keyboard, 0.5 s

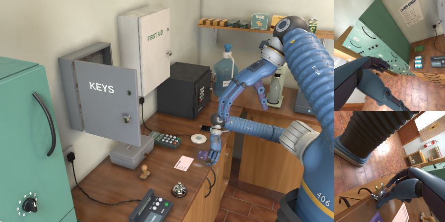R 251 1059 1391, -22 97 7, 2 8 -100, 28, tips 16 10 144, 15 72 142, 6 34 78, -9 32 71. L 215 397 742, 0 100 0, 94 0 33, 116, tips 15 27 139, 23 -111 142, 6 -111 142, -11 -111 137. Camera 1092, 0 47 88, 100 1 0

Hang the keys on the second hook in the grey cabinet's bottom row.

R> d2 r3 s3 i5 q17 j11 x1
